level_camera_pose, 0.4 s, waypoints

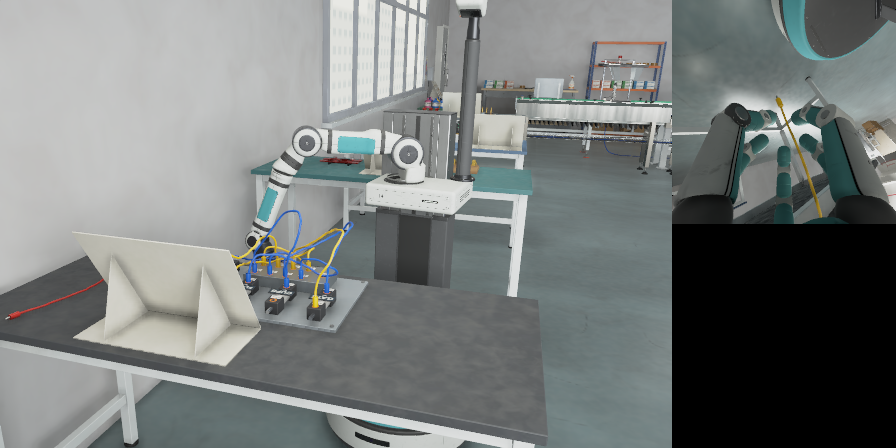R -157 849 1870, 50 78 -38, 62 -62 -48, 40, tips 0 -28 147, 27 -9 146, 17 23 147, -16 22 147, -27 -9 146. Base. Camera 1499, 0 29 96, 100 -1 0
R461712717550578462562438452040t500500500i500500500m500500500r500500500l500500500 B500500500

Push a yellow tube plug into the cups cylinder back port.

R478738695546582467564443448040t500500499i501500500l499500500
